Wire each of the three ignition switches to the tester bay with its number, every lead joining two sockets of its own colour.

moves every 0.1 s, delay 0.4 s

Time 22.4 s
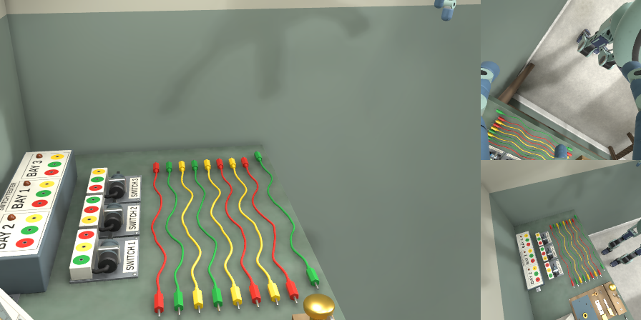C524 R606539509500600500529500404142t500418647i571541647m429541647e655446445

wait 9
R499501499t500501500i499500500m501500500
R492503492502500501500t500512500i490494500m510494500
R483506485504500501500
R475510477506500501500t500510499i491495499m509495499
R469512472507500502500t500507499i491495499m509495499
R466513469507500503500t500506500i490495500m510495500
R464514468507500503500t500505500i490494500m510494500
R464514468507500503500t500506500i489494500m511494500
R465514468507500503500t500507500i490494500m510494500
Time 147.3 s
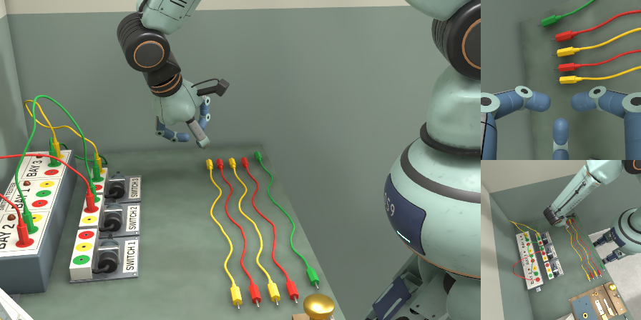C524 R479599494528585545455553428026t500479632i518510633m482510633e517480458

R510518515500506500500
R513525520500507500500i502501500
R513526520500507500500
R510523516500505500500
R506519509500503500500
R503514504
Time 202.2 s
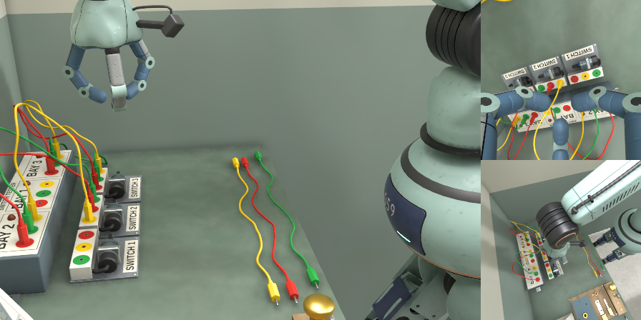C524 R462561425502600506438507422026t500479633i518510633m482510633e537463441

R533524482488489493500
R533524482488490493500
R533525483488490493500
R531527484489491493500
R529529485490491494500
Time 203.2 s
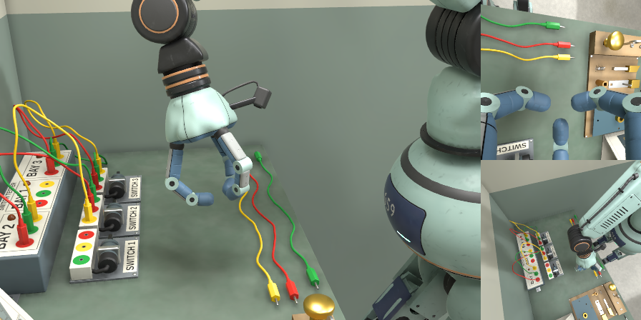C524 R499589405533590471470481406026t500479633i518510633m482510633e531467439

hold
hold
hold
R505509495
R511520490
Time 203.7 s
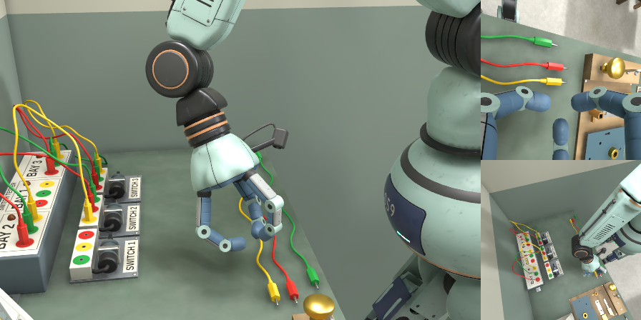C524 R507599401540585466476473407026t500479633i518510633m482510633e526472437

R515526486
R516527486500501500500
R512524490
R507519494
R503513497
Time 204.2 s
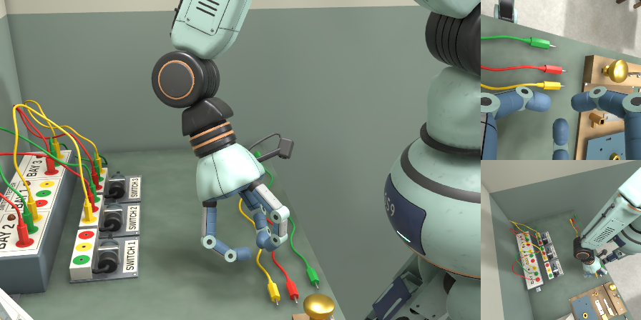C524 R510604398540585466476473407026t500479633i518510633m482510633e523476433

R501509499500501500500
R499505500500505500500
R496502501500509500500t500501500i499500500
R494500502500513500500t500503499i497498499m503498499
R494500502500517500500t500505498i494496497m506497497
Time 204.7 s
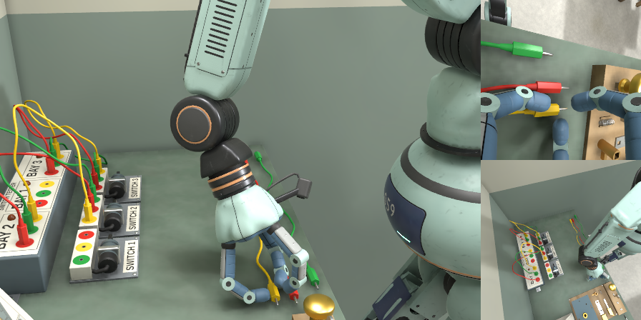C524 R514615394540585465475474407026t500479633i518510633m482510633e519482429

R494500502500518500500t500507496i491495494m509495494
R494500502500518500500t500506497m508496495
R494500502500517500500t500505498i495497497m505497497
R494500502500517501500t500504499i499499501m503497500
R496500502500517501500t500503499i501501502m500497501
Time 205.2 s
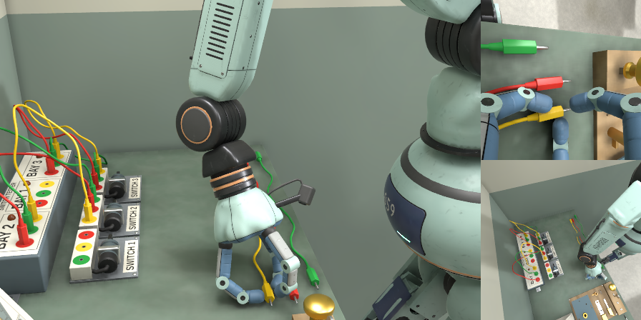C524 R512616395531585457454474415017t500483631i514508631m485508631e519481433

R498500502500517500500t500502499i502502503m498497501
R498500503500515500500i503502503m497497501
R499500503500512500500t500501500i502501502m498498501
R500501507500507500500t500501500i500500499m501500500
R500501511t500499500m501501499
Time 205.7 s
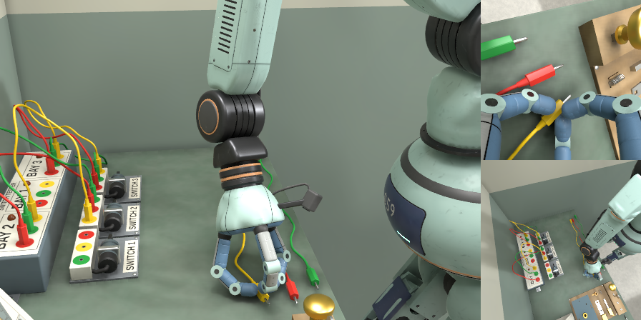C524 R508616395515585449429473434010t500485631i509505628m490509630e520479435

R500501508t500496500i501501498m499502499
hold
R500500500500500500500i503501501m498501500
Rt500498501i504502503m497500502
Ri504502503
